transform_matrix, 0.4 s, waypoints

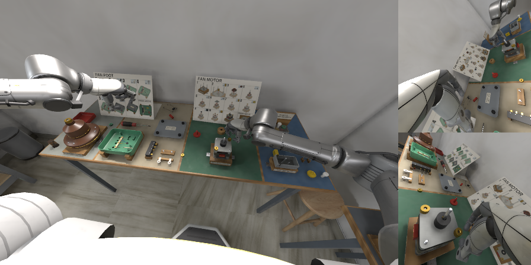R 601 -105 122, 0 0 -100, 71 70 0, 10, tips 17 32 122, 18 70 124, 7 47 80, -11 43 71. L 548 382 329, 26 8 -96, -71 69 -14, 21, tips 16 -25 122, 17 -77 124, 7 -47 80, -11 -44 71. Base. Head 7 49. Camera 132 11 680, 65 8 -75, 13 -99 0
right matrix: -0.705 0.709 0.000 0.601 0.709 0.705 0.002 -0.105 0.002 0.001 -1.000 0.122; gripper: 0.010; thumb: 0.017 0.032 0.122; index: 0.018 0.070 0.124; middle: 0.007 0.047 0.080; ring: -0.011 0.043 0.071
left matrix: -0.653 -0.709 0.265 0.548 -0.719 0.691 0.078 0.382 -0.238 -0.139 -0.961 0.329; gripper: 0.021; thumb: 0.016 -0.025 0.122; index: 0.017 -0.077 0.124; middle: 0.007 -0.047 0.080; ring: -0.011 -0.044 0.071
base: 0.000 0.000 0.000
head: 0.129 0.850

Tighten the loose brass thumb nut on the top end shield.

right matrix: -0.703 0.711 0.001 0.584 0.711 0.703 0.001 -0.085 0.000 0.001 -1.000 0.123; gripper: 0.009; thumb: 0.017 0.033 0.122; index: 0.018 0.069 0.123; ring: -0.011 0.044 0.070
left matrix: -0.653 -0.709 0.265 0.547 -0.719 0.691 0.078 0.382 -0.238 -0.140 -0.961 0.330; thumb: 0.015 -0.025 0.122; index: 0.017 -0.076 0.124
base: 0.000 0.000 -0.002
